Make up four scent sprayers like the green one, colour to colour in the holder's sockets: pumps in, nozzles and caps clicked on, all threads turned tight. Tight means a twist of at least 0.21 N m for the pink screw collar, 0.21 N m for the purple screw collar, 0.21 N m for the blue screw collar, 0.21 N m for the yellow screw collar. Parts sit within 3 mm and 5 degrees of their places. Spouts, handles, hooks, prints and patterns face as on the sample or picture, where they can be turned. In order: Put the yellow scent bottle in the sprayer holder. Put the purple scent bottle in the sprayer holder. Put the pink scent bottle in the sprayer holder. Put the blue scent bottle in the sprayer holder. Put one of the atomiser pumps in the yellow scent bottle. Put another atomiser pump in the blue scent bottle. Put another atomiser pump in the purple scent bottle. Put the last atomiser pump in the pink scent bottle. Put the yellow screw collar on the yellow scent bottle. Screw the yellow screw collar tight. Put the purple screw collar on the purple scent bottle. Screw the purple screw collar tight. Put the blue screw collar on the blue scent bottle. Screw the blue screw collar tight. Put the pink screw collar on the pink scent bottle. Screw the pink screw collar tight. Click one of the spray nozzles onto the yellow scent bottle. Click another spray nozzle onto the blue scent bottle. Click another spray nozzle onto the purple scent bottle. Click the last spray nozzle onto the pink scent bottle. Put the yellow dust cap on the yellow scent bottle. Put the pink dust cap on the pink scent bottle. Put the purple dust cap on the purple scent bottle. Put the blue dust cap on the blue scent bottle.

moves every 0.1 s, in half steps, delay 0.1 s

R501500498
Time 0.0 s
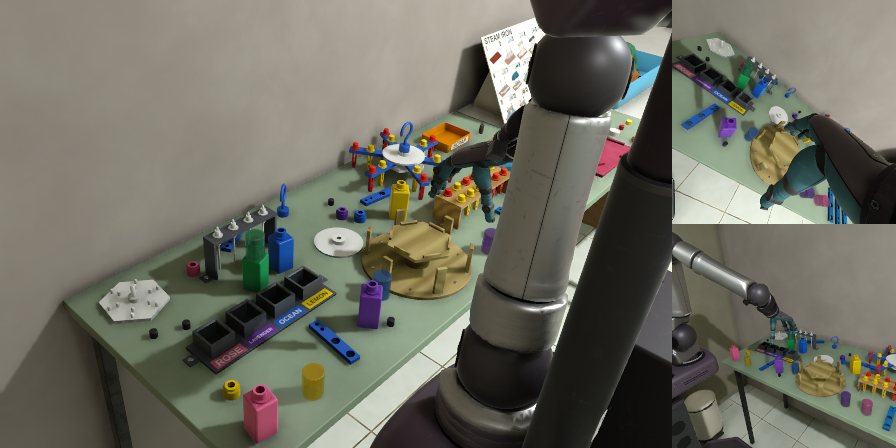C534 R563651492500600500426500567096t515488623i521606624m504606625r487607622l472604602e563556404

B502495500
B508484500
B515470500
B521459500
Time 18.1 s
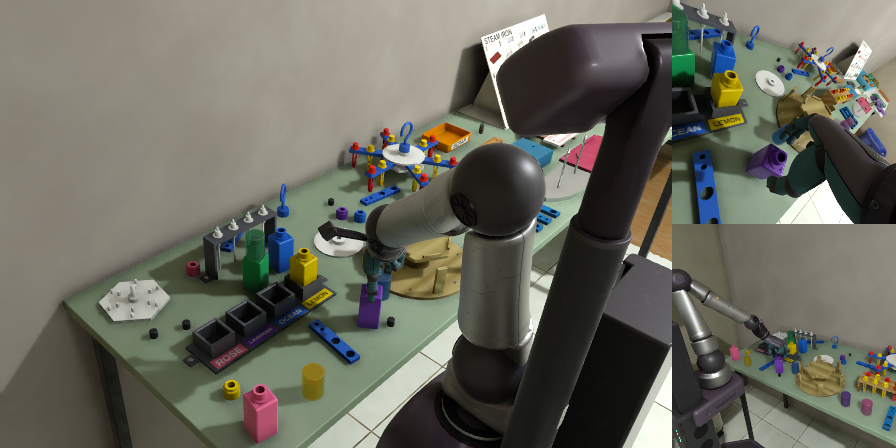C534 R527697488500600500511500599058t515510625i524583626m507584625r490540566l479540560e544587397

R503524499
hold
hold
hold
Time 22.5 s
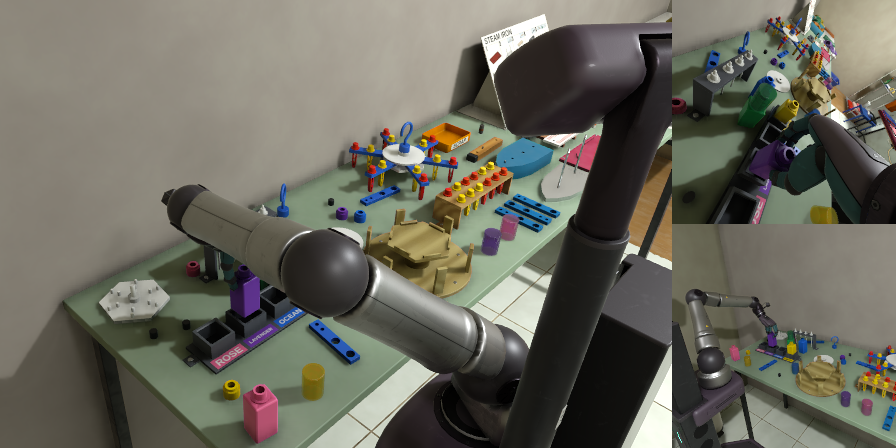C534 R467690481500600500568500573036t515519624i524570625m507571625r490543556l478542551e502614391

R503532499
R503538499
R502540501t504527493i498486497
R502534501
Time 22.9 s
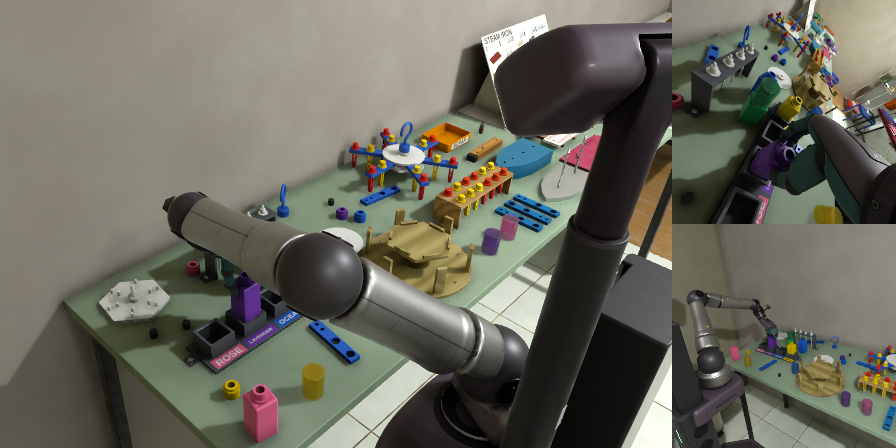C534 R467695481500600499569500573036t515519624i524570625m507571625r490543556l478542551e500616392

R503526499
hold
hold
hold
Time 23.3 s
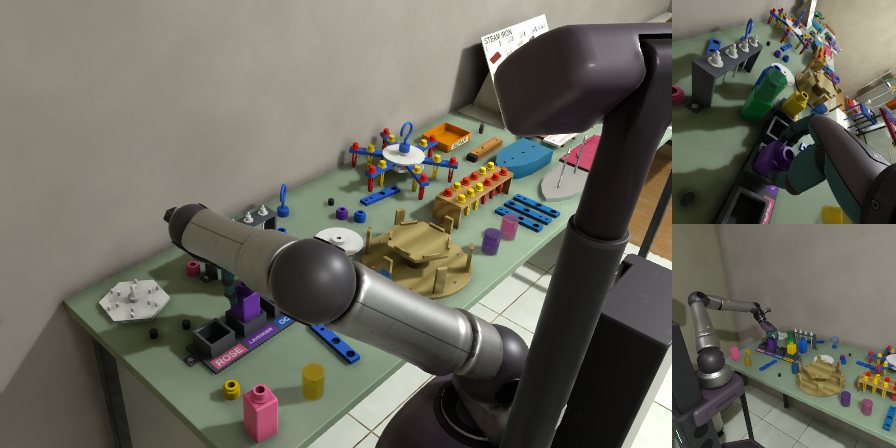C534 R467700481500600499569500573036t516519624i524571626m507570625r490543556l478542551e499618392

hold
R504500502
Re509484515
Re519466532
Re527454546
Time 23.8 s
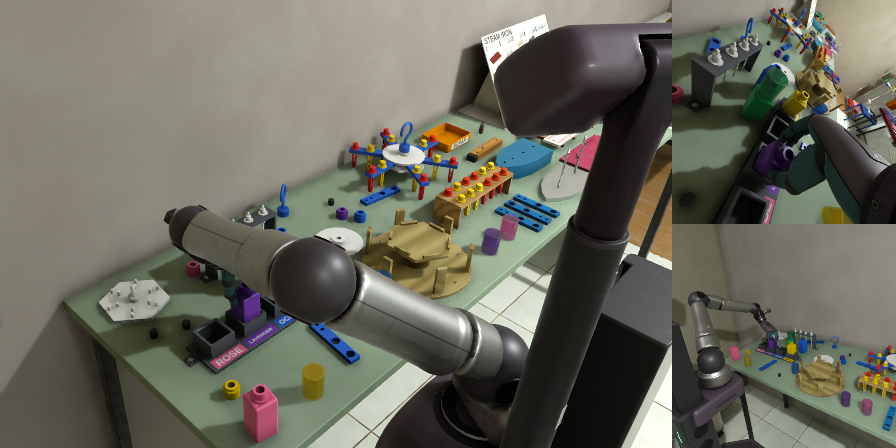C534 R467700481500600499569500573036t516519624i524570626m507570625r490543556l478542551e500616394

Re530452554
Re531454556
Re530458558
Rt501525494i498488497m499489496e530462558
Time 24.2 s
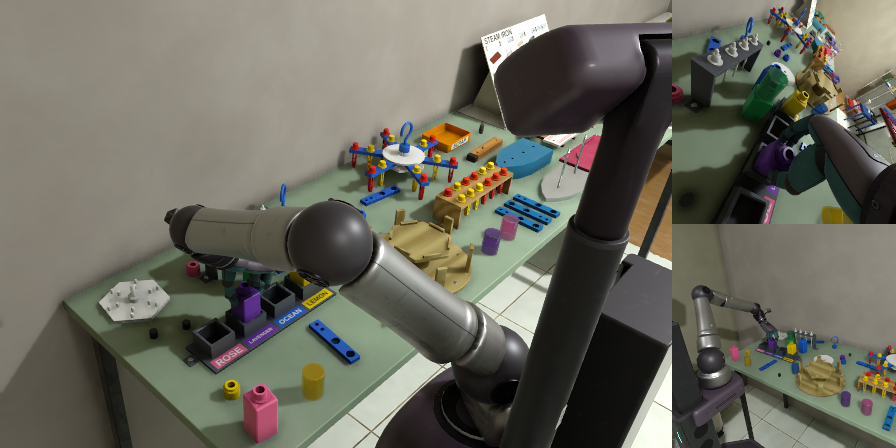C534 R467700481500600499569500573036t516519624i524570626m507570625r490543556l478542551e505608402

R503496499500498500500t500511498i499494499m500495499e526470548
R503496499500496500500t500499500i500501500m500501500e520478534
R503496499t500497500i500503500m500503500e514486519
Rt501496500i500505500m500504500
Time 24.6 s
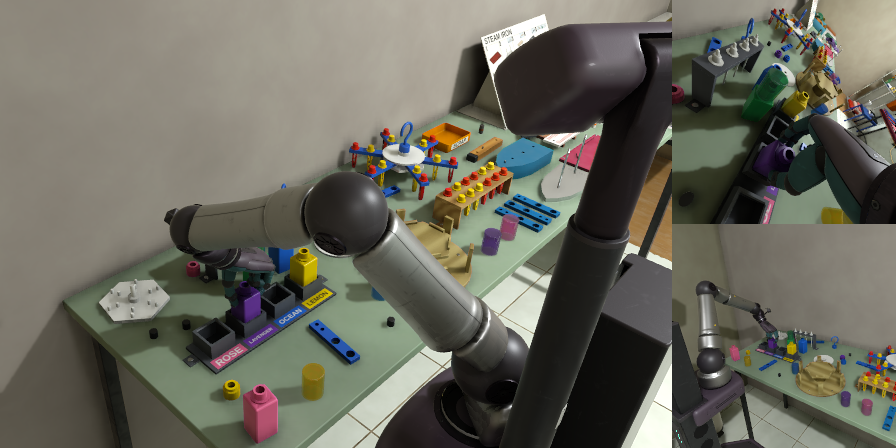C534 R467699481500600499568500574041t516516625i524573626m507573626r490543556l478542551e509604409

R503488499t500490500i500513500m500513500r500499502l500499501
R503476499500502500500t500492500i500511500m500511500r500498506l501498505
R504454484500494500500t499496500i500507500m500508500r500499504l500498504
R509434467500480500500r500497505l500500505
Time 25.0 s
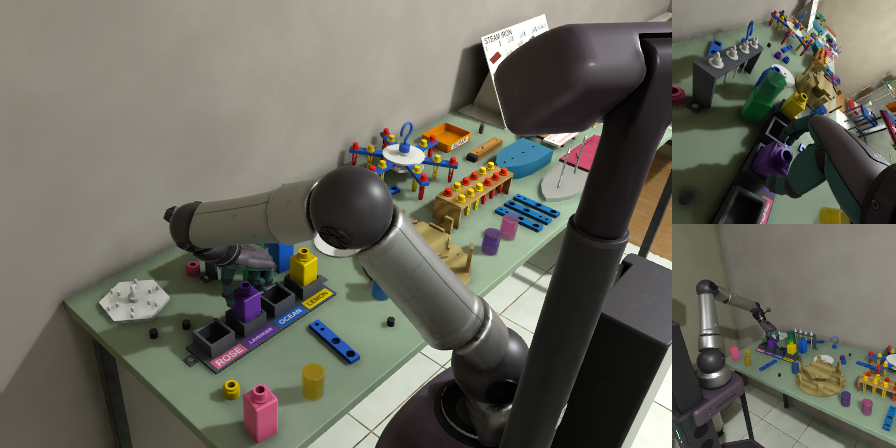C534 R467696480501600499567500574060t516509625i524584626m507584626r490541560l478540554e511602409

R517428429500456500500r500498504l500499504
R527432394500432500500l501499504
R533450364500412500500r500500502
R535468348500400500500r500500502
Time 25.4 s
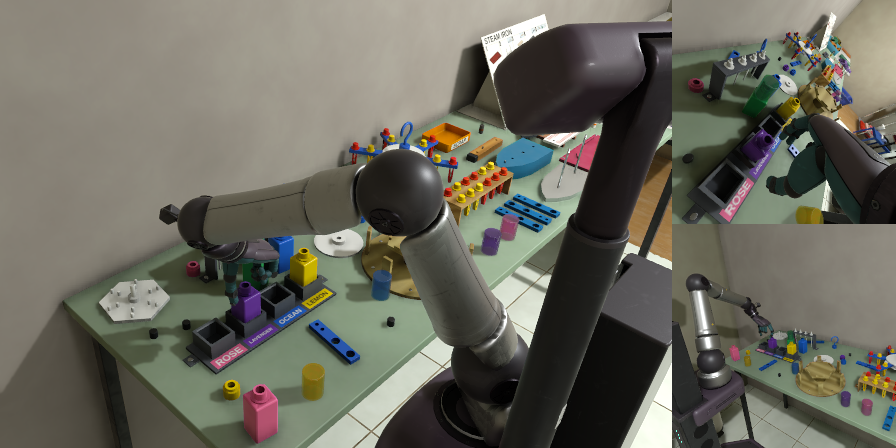C534 R471685463501600500534500594059t515510625i524584626m507584626r490539564l479539559e530591403

R536486341500394500500r500501501l500500501
R536496340499394502500r500501501
R536504346499398502500r500501501
R535508354499404502500
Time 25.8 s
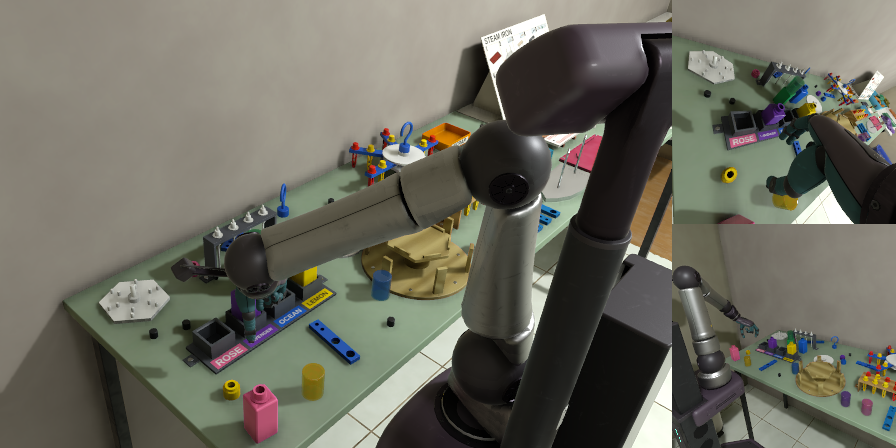C534 R476684440500600500483500599059t515510625i524584626m507584626r490540566l478539560e557583408

R529514373498416499500
R523522397498432499500
R517526429498452499500
R512530462
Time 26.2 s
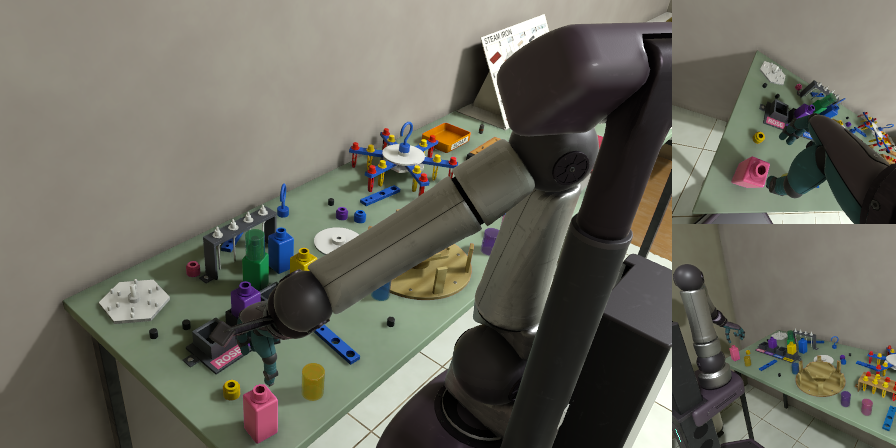C534 R479687422500600500445500583059t515510625i524584626m507584626r490540566l478539560e567583415

R507524483
R504514495500496500500
hold
hold
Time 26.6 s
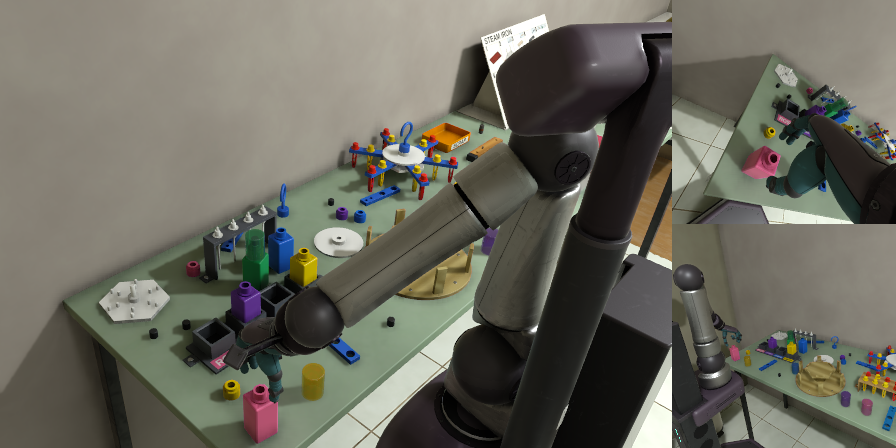C534 R480690420500600500440500580059t515510625i524584626m507584626r490540566l478539560e566583414

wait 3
R500508500499498502500
R497518501
R497534501497498501500
R497544501
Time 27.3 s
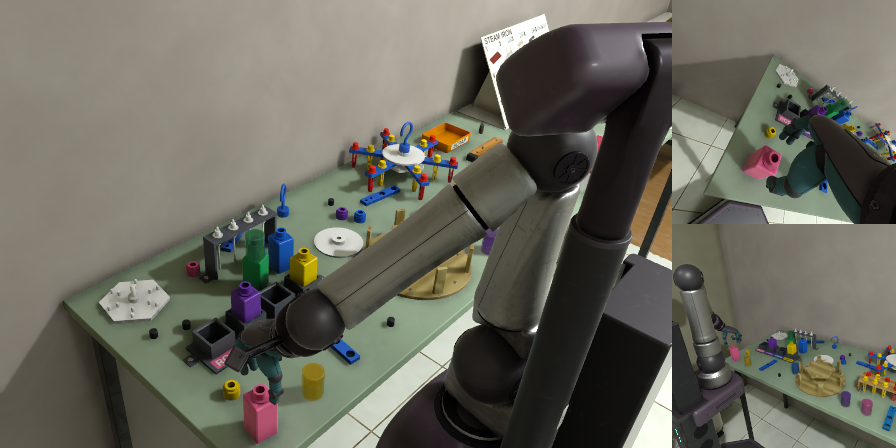C534 R480692420500600500440500580059t515510625i524584626m507584626r490540566l478539560e564583413

R498546499
R500542500
R502532501
R504522502
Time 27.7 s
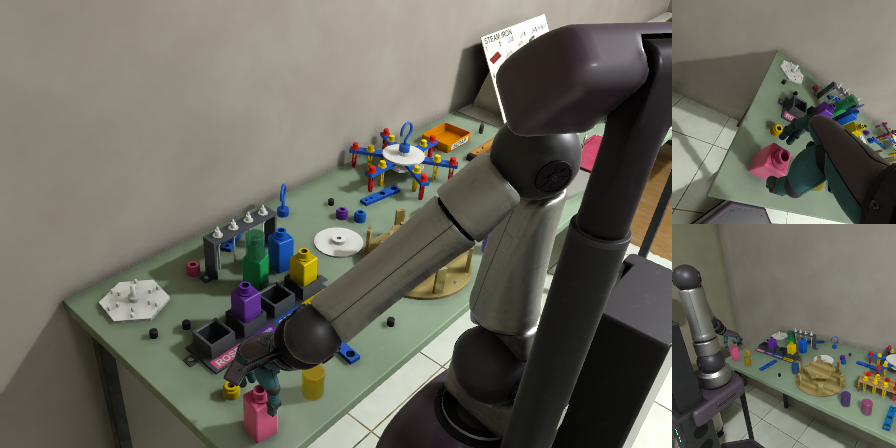C534 R479699419500600499440501580059t515510625i524584626m507584626r490540566l478539560e558583408

R502512501
hold
hold
hold
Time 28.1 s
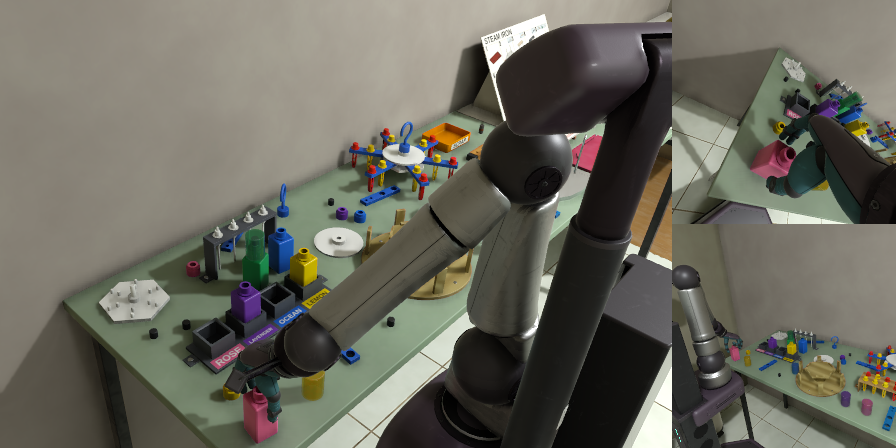C534 R479701419500600499440501580059t515510625i524584626m507584626r490540566l478539560e557583407

hold
Rt500505500i500496500m500495500
hold
Ri500496500m500494500
Rt500504500i500495500m500494500
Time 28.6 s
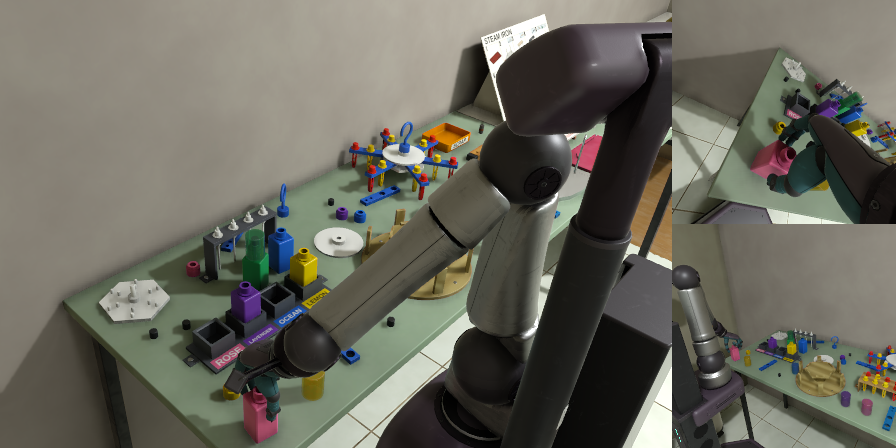C534 R479701419500600499440501580050t516514625i524580626m507578626r490540566l478539560e557583407

Rt499504500i500494500m500494500
Rt499504500i500494500m500494500
Rt500504500i500493500m500494500
Rt500504500i500493500m500494500
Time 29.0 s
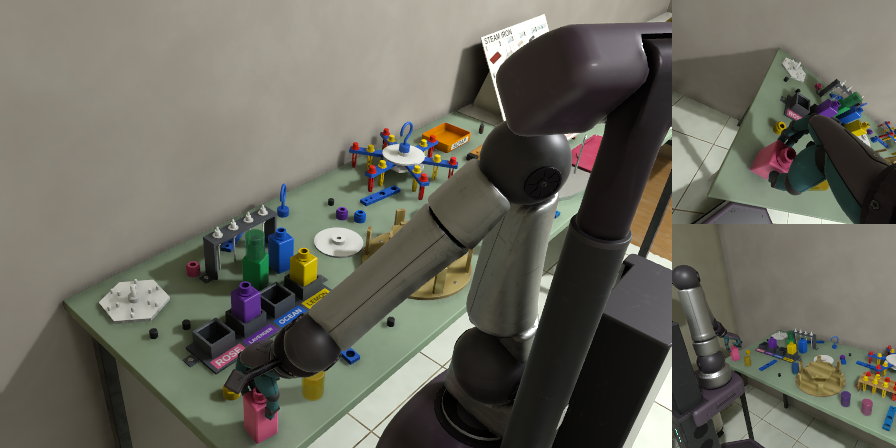C534 R479701419500600499440501580040t515517625i524572626m507572626r490540566l478539560e557583407

Rt500500499i500493499m500499499
Rt500506499i499496499m500497499
Rt501517497i499493498m499493497r500500498l501501498
Rt503528494i498490497m499488496r500500497
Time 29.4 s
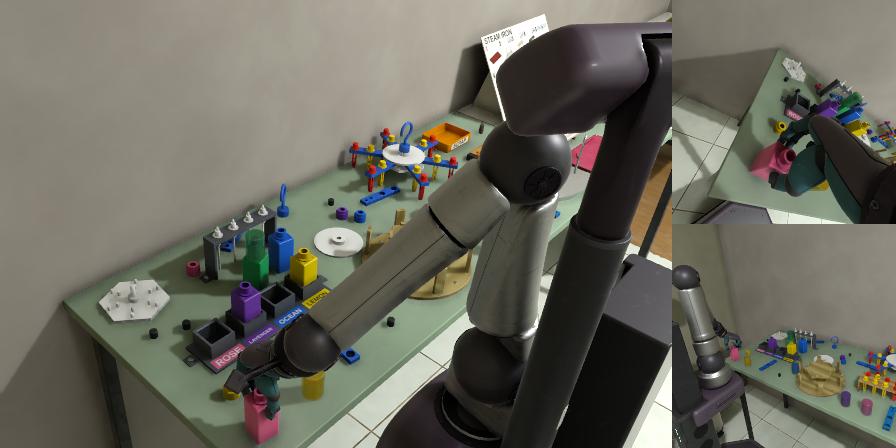C534 R479701419500600499440501580038t514517624i524570626m507570625r490540566l479539559e557583407

R504492502t503528493i499488497m499487496l501500497
R501478503t503528493i499486496m500486495r500500497l501500497
R496454514500498500500r500500497
R486430529500496500500r500500497l500500498
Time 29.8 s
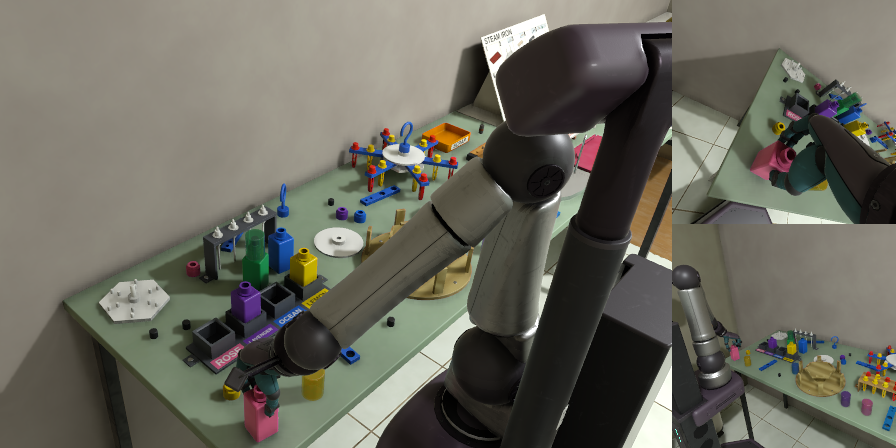C534 R479697420500600499439501579036t515519624i524570625m507570625r490540561l479539555e559583409

R469420559500494500500r500500497l500500498
R450426594500490500500
R433444626500488500500i498487497r500501497l500501498
R423466643500484500500
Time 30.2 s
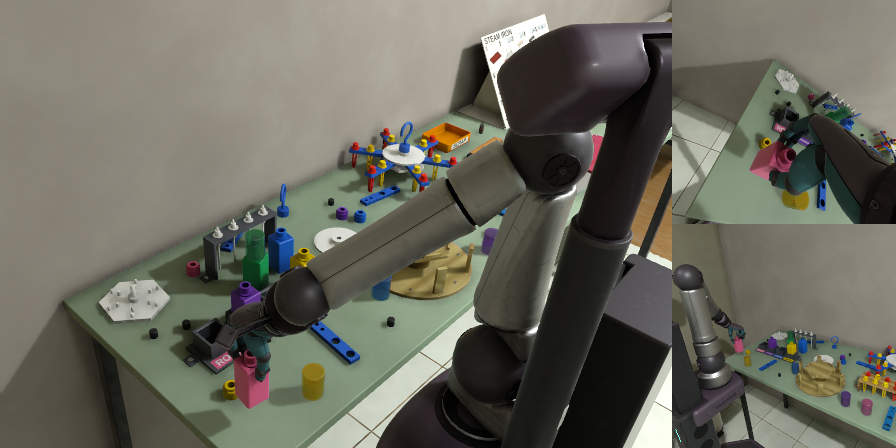C534 R472687432500600499436501577036t515519624i524570625m507570625r490540559l479540554e563583412

R421484649502484501500
R423496648501484503500r499501498l500501498
R431504634503486503500
R442510614501488503500
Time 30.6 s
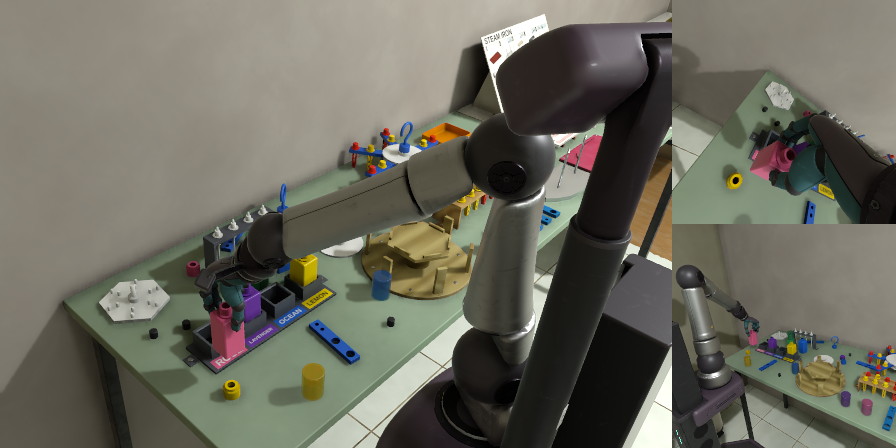C534 R458686458500600499429501570036t515519624i524570626m507570625r490542556l478541551e549584410

R458518585r500502499l500501499
R474524552
R489522526502498501500
R498514510
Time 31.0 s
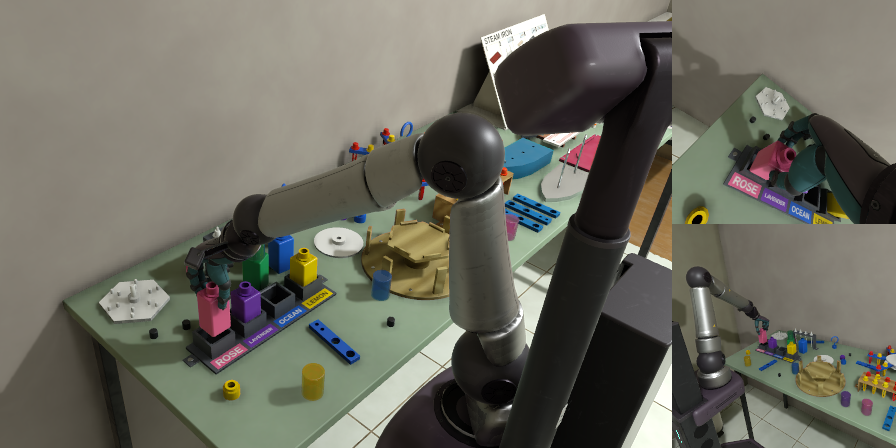C534 R453689466500600499427501568036t515519624i524570626m507570625r490543556l478542550e539587414

hold
hold
hold
hold
hold
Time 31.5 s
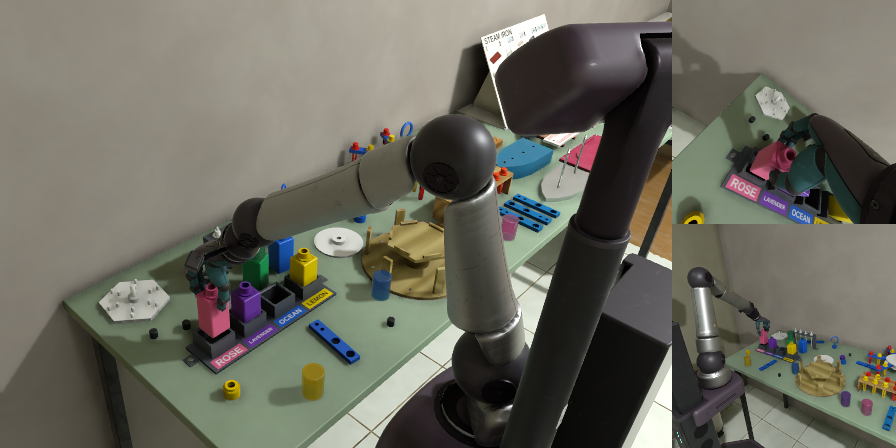C534 R453690467500600500427500568036t515519624i524570626m507570625r490543556l478542550e538587414

hold
R500504500
R498510499497500501500
R497522501
R500532500
R504540502
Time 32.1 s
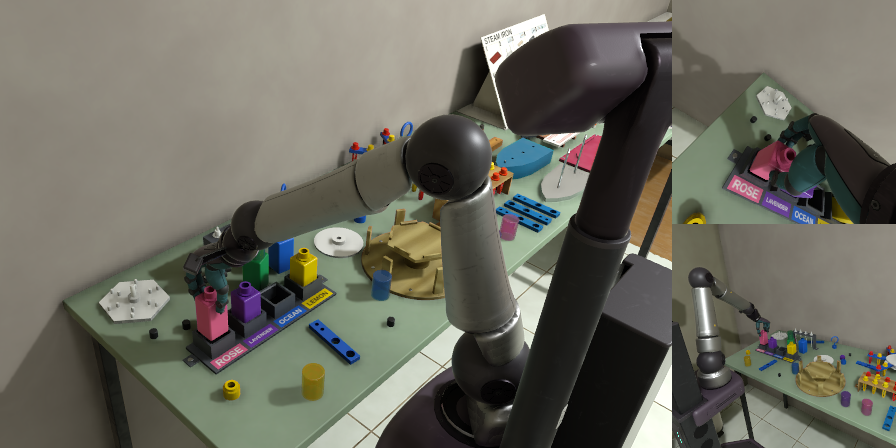C534 R452693467500600499427501568036t515519624i524570626m507570625r490543556l478542550e536588415

R504542502
R504536502
R503526499
R503514499
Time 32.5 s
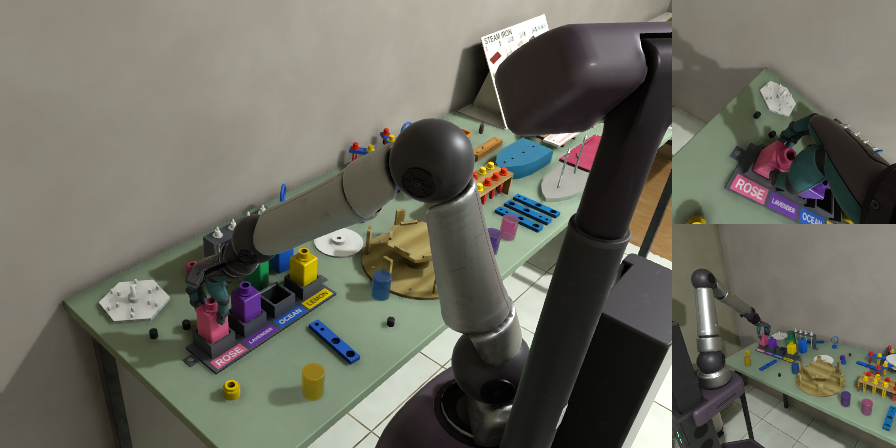C534 R452699467500600498427501568036t515519624i524570626m507570625r490543556l478542550e532590415

hold
hold
hold
Rt503521496i498490498m499490497
R503498499500498500500t501507499i499497499m500496499
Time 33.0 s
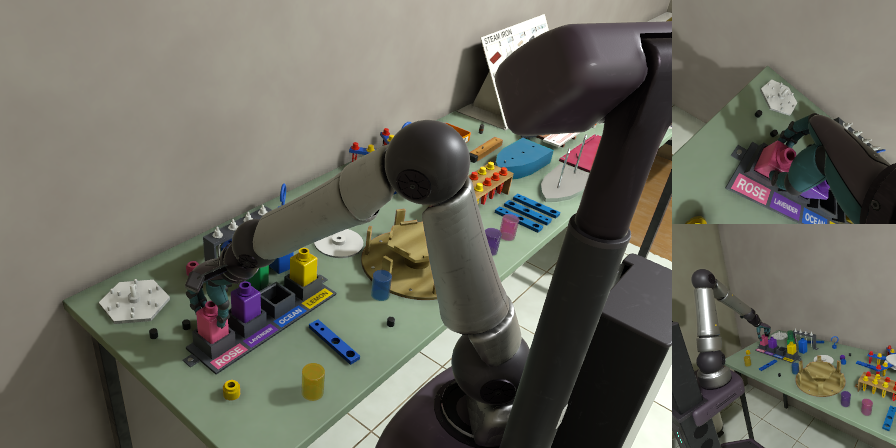C534 R452700467500600498427501568036t515519624i524570626m507570625r490543556l478542550e531590415

Rt500499500i500501500m500501500
R503496499t500497500i501503500m500503500
R504484502t500495500i501505500m500505500
R505466504499504502500t500489500i500514500m500514500r500498504l500498504
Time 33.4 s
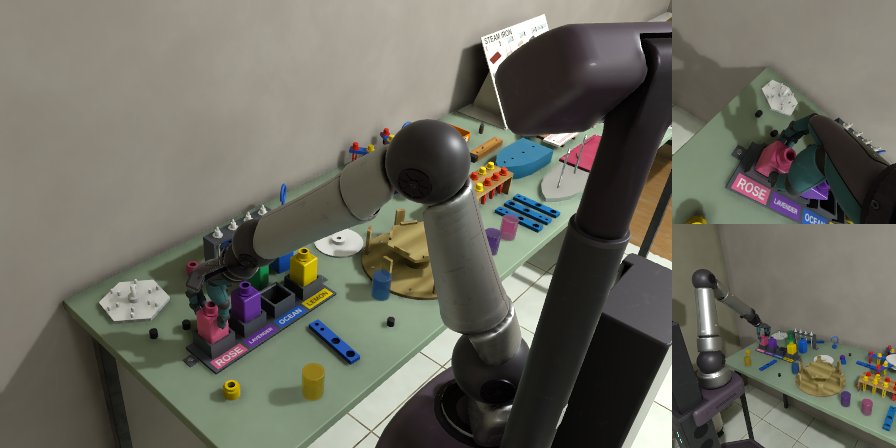C534 R452700466500600498426501568043t515515625i524573626m507573625r490543556l478542550e532590415

R509438515499512502500t500493500i499511500m500511500l500499503
R516416530500524500500t500497500r500498507l501498506
R529404560500548500500i500501500m499501500r500500504l501499502
R543406589500570500500t500502500r500500503l501498503
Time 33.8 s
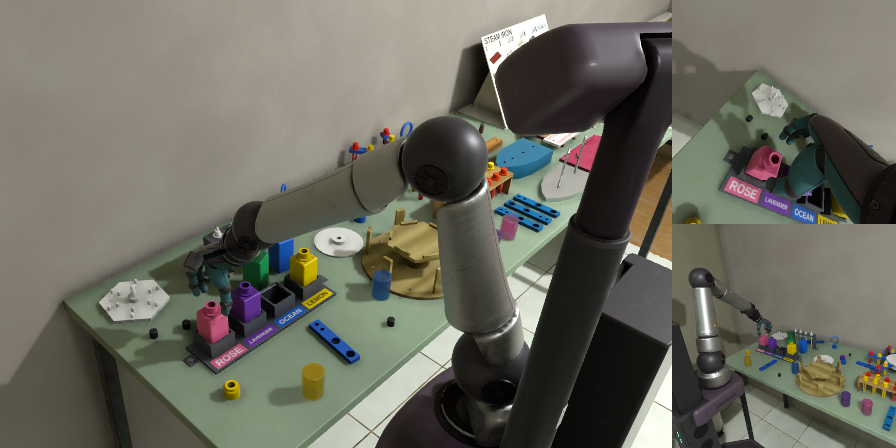C534 R454688471499600498435501576060t515509625i524584626m507584626r490541562l478540556e537587413

R555424618500592500500r500500502l501499503
R561444634503606499500r500500502e438526477
R566468644503614499500r500500502l500500502
R567484647503616499500r500500502l500500501
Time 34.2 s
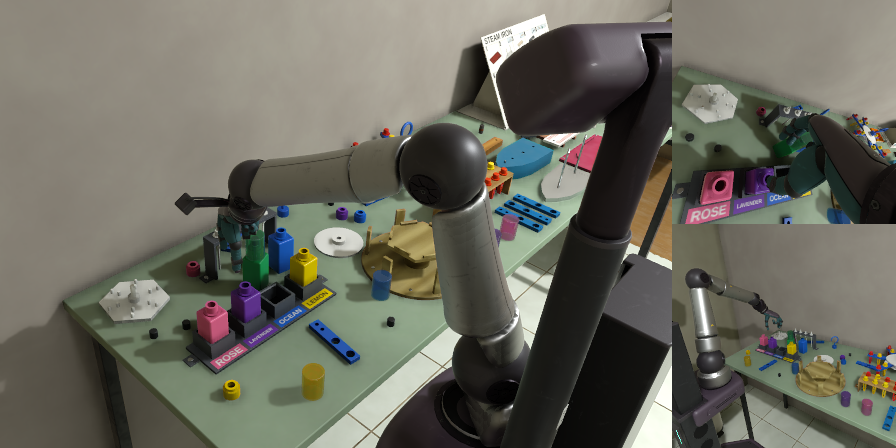C534 R463678491499600499484501599058t515510625i524583626m506583626r490541564l479539559e531590410

R569496648503618499500
R569508648501616498500r500499501
R564520639501610498500
R558534626501600498500
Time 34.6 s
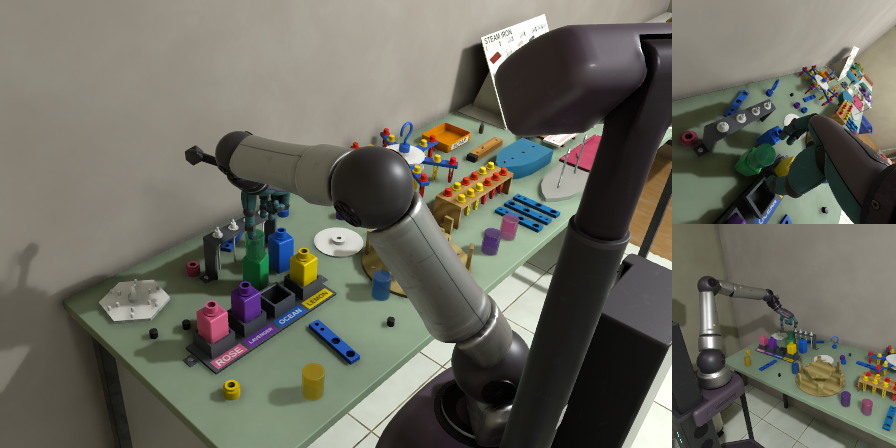C534 R473678515499600500547501588058t515510625i524583626m506583626r490540566l479539559e511602418

R547548600501580498500
R537556572501558498500
R524554542500534500500
R514544519
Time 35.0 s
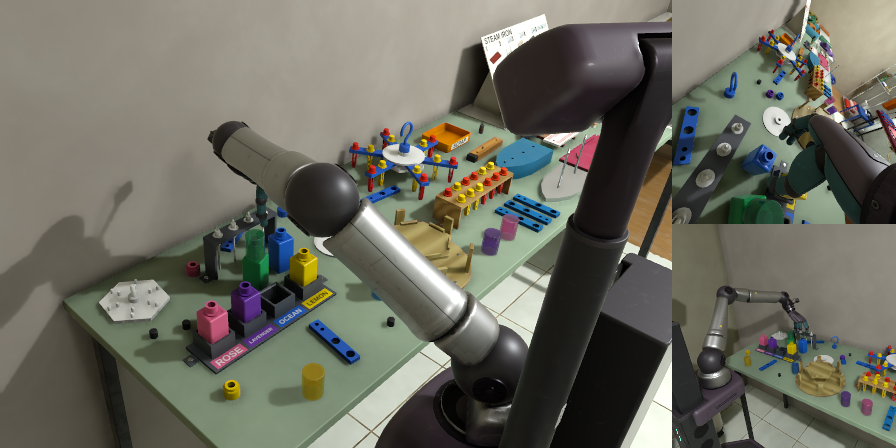C534 R480688529500600500577500563058t515510625i524583626m506583626r490540566l479539559e500615431

R506528507
hold
hold
hold
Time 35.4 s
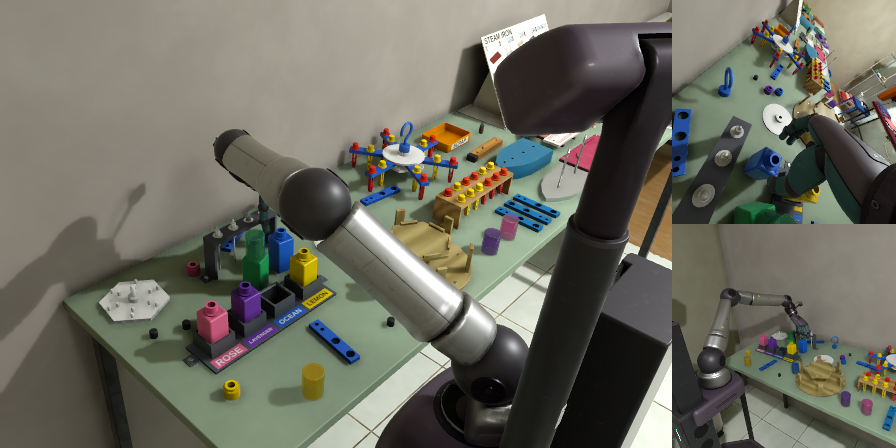C534 R480690529500600500578500562058t515510625i524583626m506583626r490540566l479539559e499617432

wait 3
R503506499
R503516499500498500500
R503532497
R503544499
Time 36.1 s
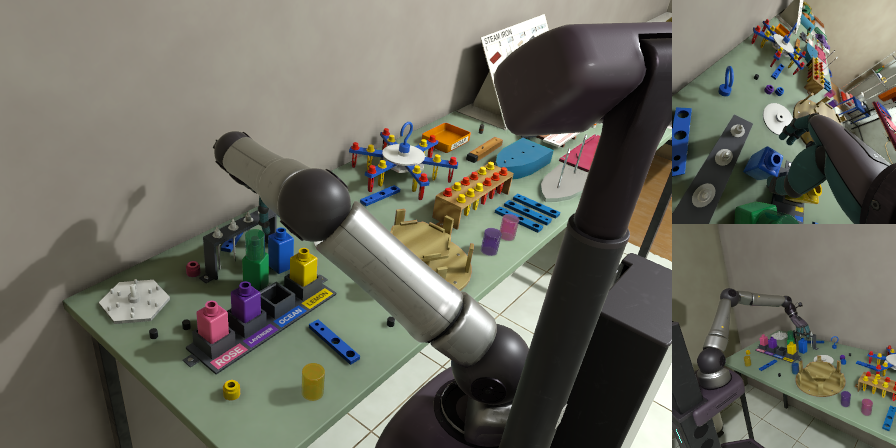C534 R480693529500600500578500563058t515510625i524583626m506583626r490540566l479539559e498618432

R503546499
R503542499
R504532500
R503522499
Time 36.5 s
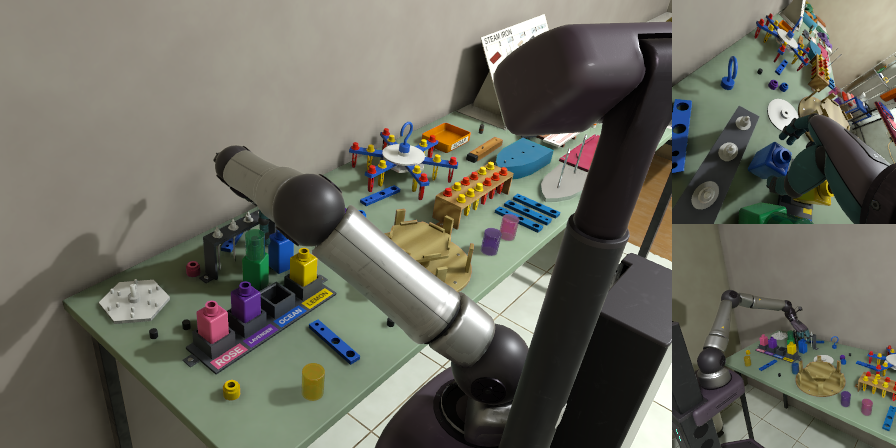C534 R480700529500600500578500563058t515510625i524583626m506583626r490540566l479539559e496620433

R502512501
hold
hold
hold
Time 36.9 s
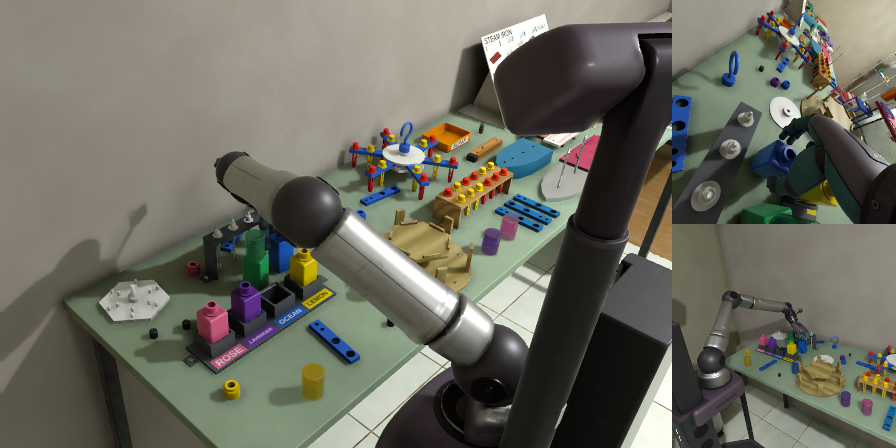C534 R480701529500600500578500563058t515510625i524583626m506583626r490540566l479539559e496621433

Rt500505500i500495500m500495500
hold
Rm500495500
Rt500504500i500494500m500494500
Rt500504500i500494500m500494500
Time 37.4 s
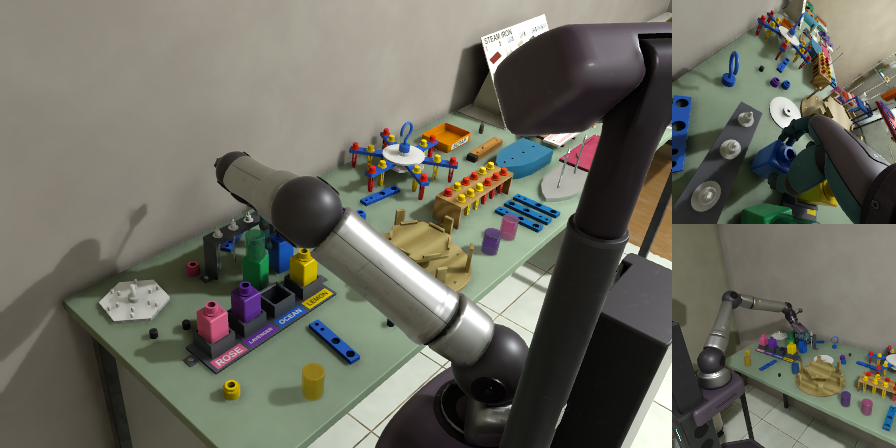C534 R480701529500600500578500563047t515515625i524578626m506577626r490540566l479539559e496621433

Rt500504500i500494500m500494500
Rt500504500i500493500m500494500
Rt500501500i500493500m500494500
Rt500504499i499497499m500498499
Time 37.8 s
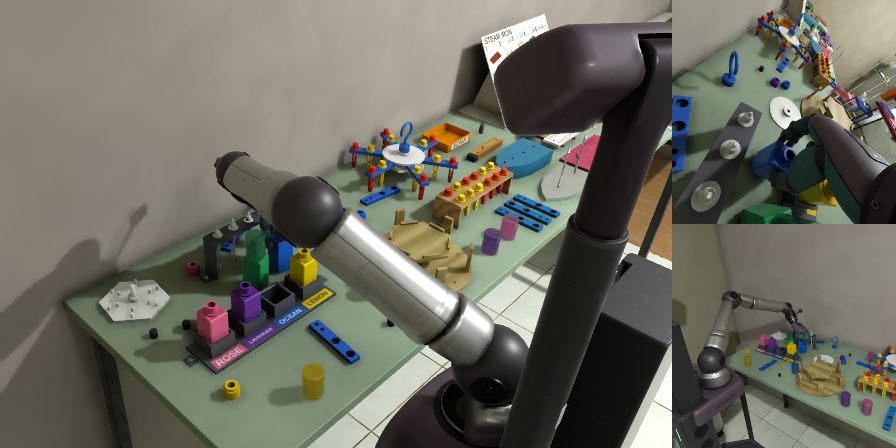C534 R480701529500600500578500563039t515517625i524571626m506571626r490540566l479539559e496621433

Rt501516497i499494498m500495497r500500498l500501499
Rt502526494i498491497m500491496r500500497l501500497
Rt502528493i499488497m500489496
R503496499i498486497m500487496r500500497l501501497
